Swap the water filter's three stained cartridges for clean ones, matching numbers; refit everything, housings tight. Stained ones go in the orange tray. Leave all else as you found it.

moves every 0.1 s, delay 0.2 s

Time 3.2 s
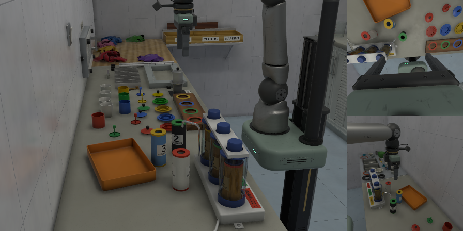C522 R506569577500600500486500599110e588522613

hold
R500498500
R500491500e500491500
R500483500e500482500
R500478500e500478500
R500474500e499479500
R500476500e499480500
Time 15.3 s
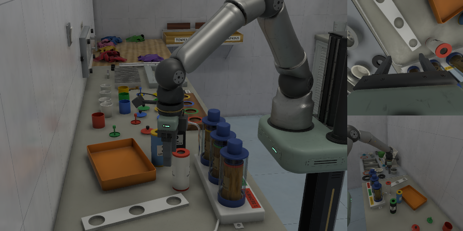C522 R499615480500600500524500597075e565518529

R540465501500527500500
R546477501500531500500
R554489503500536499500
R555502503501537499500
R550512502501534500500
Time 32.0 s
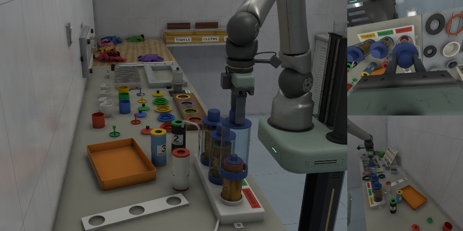C522 R539590482500600500509500400041e584502555

R474472489500515500500
R459483482500524500500
R449495478500529500500
R448504478500530500500
R458515482500525500500
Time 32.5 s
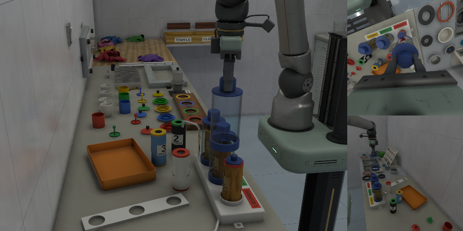C522 R526569476500600500481500402041e575506549

R472526488500517501500
R486539494499508501500
R496551498
R500558500500500500500
R501559501e493508491
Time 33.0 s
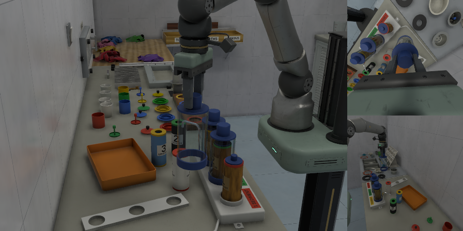C522 R509584469500600500450500413041e563514541

R501558500
R501556500
R500545501
R500533501
R501520500
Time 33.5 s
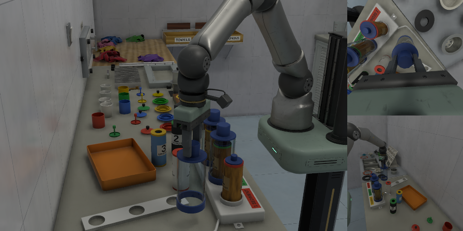C522 R509613469500600500450500413041e559518536

R501511500
hold
R500500500
hold
hold
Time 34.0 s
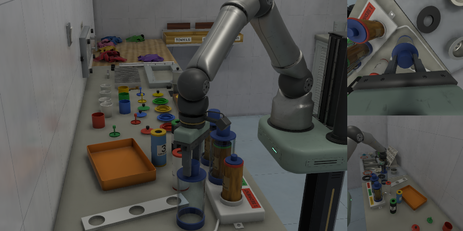C522 R510624469500600500450500413041e556522534

R500500500500500500517
hold
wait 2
R500498500
R500489500
R501478501
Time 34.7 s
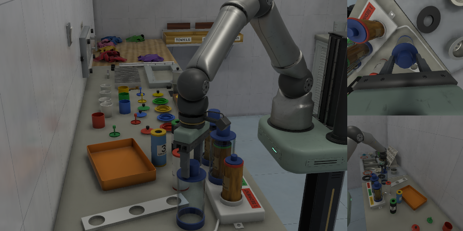C522 R510623469500600500450500413058e556522534

R506469503
R513466506
R530473513
R547485520
R555498523
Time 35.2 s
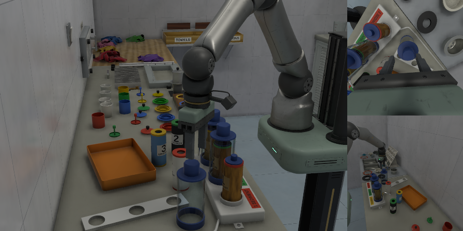C522 R516609472500600500450500413058e564514540

R552509522
R536521516
R520529509
R508529503
R502522501
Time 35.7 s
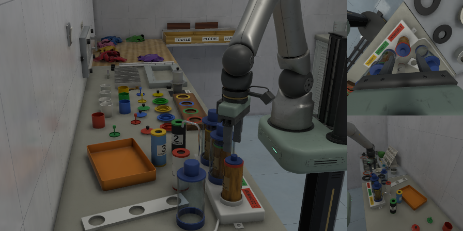C522 R538614482500600500450500413058e576506548

R500512500
hold
hold
hold
R500500500500500500460
R500500500500500500460
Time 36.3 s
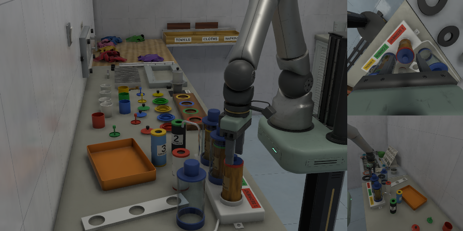C522 R539622482500600500450500413058e573508545

R500500500500500500461
hold
R500499500
R500493500
R499485501
